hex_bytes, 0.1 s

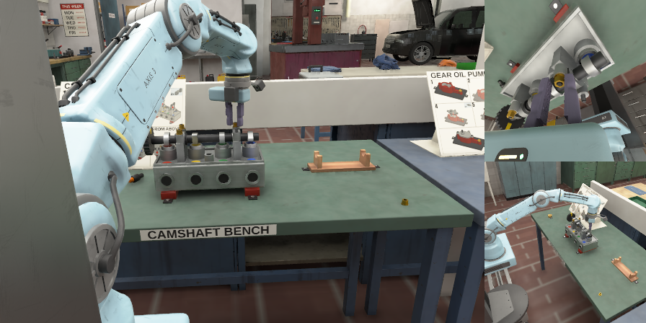R -16 219 922, -1 100 -1, 89 0 -46, 20. Base. Camera 395, -1 34 94, 100 2 0

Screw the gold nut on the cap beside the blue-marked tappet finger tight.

8158007FE80680D5C7B9B800800800
